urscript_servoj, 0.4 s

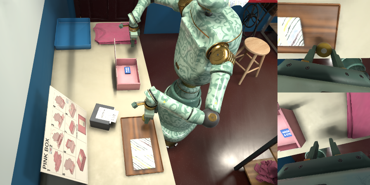R joints 70 62 -74 122 109 -108 99, 397 -276 110, 0 0 -100, -12 -99 0, 36. L joints 47 55 -44 107 106 -120 61, 452 328 89, 2 -1 -100, -32 -95 0, 49. Torso joints 324. Base. Camera 745 896 1123, -22 -57 -79, -97 24 10
servoj([1.2196, 1.0876, -1.2984, 2.1242, 1.9076, -1.8822, 1.7337]) # right
rq_move(172) # right
servoj([0.8170, 0.9649, -0.7604, 1.8658, 1.8422, -2.0959, 1.0581]) # left
rq_move(142) # left
set_torso([0.324])
set_base([0.000, 0.000, 0.0000])

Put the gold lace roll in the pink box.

servoj([1.2217, 1.0885, -1.2980, 2.1260, 1.9101, -1.8840, 1.7354]) # right
servoj([0.9875, 0.7737, -0.9189, 1.8818, 1.9199, -2.2419, 1.3628]) # left
rq_move(148) # left
set_base([0.000, 0.000, 0.0002])
